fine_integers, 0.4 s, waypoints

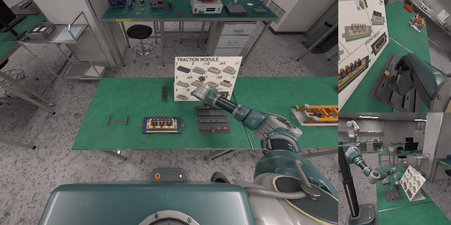R 533 -268 57, 13 2 -99, 2 -100 -2, 9, tips 18 30 107, 17 64 108, 6 43 74, -10 40 66, -22 39 60. Base. Head 0 60. Camera 120 -4 689, 50 0 -87, 0 -100 0
53286,-26847,5662,-31169,-328,-2097,904,1783,2976,10660,1745,6438,10838,635,4322,7411,-1018,3975,6573,-2167,3919,5973,0,0,0,15,10500

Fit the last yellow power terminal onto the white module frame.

53286,-27047,3862,-31186,-210,-2068,852,1793,3049,10658,1725,6417,10823,629,4372,7355,-1020,3977,6586,-2139,3926,5932,-14,-1,-2,13,10499
